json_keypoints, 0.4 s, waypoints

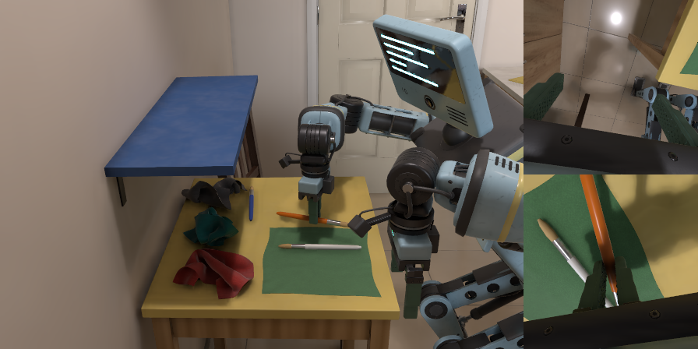R 526 52 58, 0 1 -100, -33 -94 -1, 13. L 391 453 159, 0 0 -100, 0 -100 0, 110. Base. Camera 561 1156 715, 8 -90 -44, -100 -6 -5
{"right": {"points": [526.5, 51.2, 178.1, 531.9, 68.0, 58.2, 521.0, 36.7, 57.9]}, "left": {"points": [390.6, 453.3, 279.1, 390.7, 388.2, 159.1, 390.6, 518.2, 159.0]}, "base": [0.0, 0.0, 0.000]}

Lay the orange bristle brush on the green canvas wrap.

{"right": {"points": [516.5, 76.9, 161.1, 518.5, 93.0, 41.3, 515.9, 62.9, 41.0]}, "base": [-0.1, -0.2, 0.000]}
